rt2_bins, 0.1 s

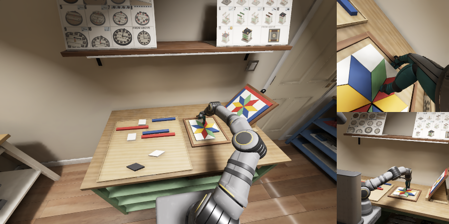R 614 -189 32, -12 0 -99, 99 0 -12, 59, tips 13 4 104, 20 75 105, 5 76 105. Base. Camera 24 147 645, 76 -10 -64, -12 -99 0

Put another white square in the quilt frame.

0 128 128 128 128 128 128 66 128 128 128 128 128 128 128 128 128 128 128 128
